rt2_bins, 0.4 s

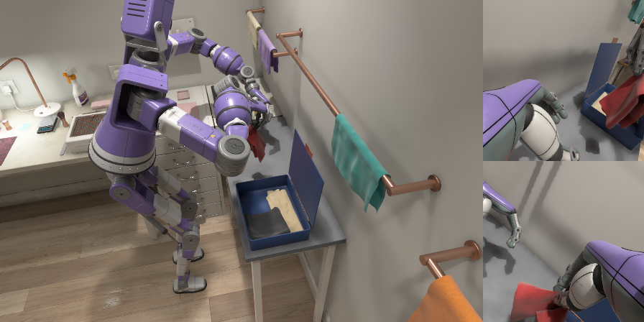R 412 -60 994, 0 0 -100, 98 22 0, 0, tips 14 38 125, 22 51 126, 3 52 126, -12 47 122. L 449 113 902, -38 -62 -68, -85 53 0, 48, tips 15 -15 125, 21 -78 125, 4 -78 125, -12 -79 122. Base. Camera 232 -1134 1757, 8 75 -65, 99 -16 -6

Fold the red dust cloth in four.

0 129 142 130 128 128 107 255 128 128 128 128 128 128 128 128 128 128 128 128 137 116 133 116 137 133 128 128 128 128 128 128 128 128 128 128 128 128 128 128 128 128
